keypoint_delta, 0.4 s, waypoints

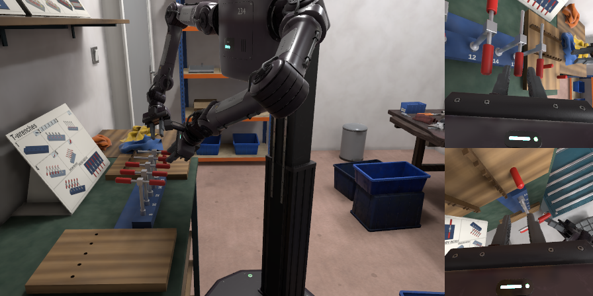R -265 429 1345, 12 56 -82, 93 -34 -9, 27. L -172 412 1075, -59 65 48, 3 -57 82, 27. Base. Camera 568, 0 34 94, 100 1 0

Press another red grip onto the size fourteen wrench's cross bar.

R560544599489463477495491494 L500500500 B500500500
